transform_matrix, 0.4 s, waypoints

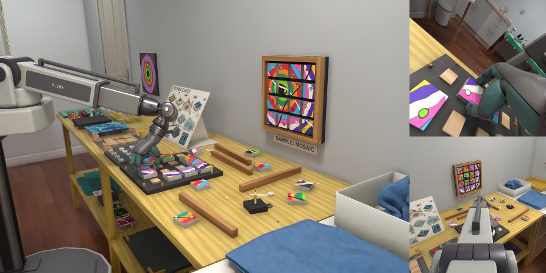R 500 -272 839, 0 1 -100, -94 -33 0, 47, tips 15 15 122, 23 78 123, 6 77 123, -8 29 65, -17 31 57. Base. Camera 448 -1498 1289, 21 94 -26, 97 -23 -4
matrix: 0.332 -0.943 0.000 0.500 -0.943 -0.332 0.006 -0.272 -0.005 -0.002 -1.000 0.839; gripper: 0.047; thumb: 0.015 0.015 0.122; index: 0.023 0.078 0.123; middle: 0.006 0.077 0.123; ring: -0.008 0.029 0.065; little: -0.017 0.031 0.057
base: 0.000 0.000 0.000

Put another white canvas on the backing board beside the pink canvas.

matrix: 0.332 -0.943 0.000 0.500 -0.943 -0.332 0.006 -0.271 -0.006 -0.001 -1.000 0.847; gripper: 0.051; thumb: 0.015 0.012 0.122; index: 0.023 0.080 0.123; middle: 0.006 0.080 0.123; little: -0.016 0.031 0.057
